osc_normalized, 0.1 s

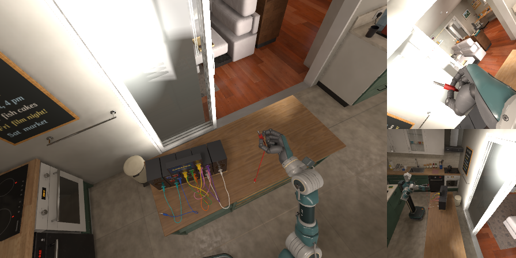R 632 -373 1555, 62 78 -9, 78 -63 -1, 2, tips 18 34 106, 18 57 108, 6 45 63, -10 43 56, -22 42 51. Base. Camera 323 -138 2213, 54 2 -84, -18 -97 -14

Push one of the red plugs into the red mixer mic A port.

[-0.049, 0.060, 0.126, 0.033, -0.012, 0.006, 1.00, 0.000, 0.000, 0.000, 0.000, 0.000, 0.000, 0.000, 0.000, 0.000, 0.000, 0.000, 0.000, 0.000, 0.000, 0.000, 0.000, 0.000, 0.000]
